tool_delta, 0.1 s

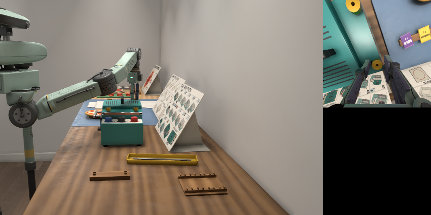R -151 298 1727, 0 100 0, 22 0 98, 34. Base. Camera 473, 0 20 98, 100 -2 0

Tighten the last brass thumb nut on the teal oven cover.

R500500500500499437494 B500500500
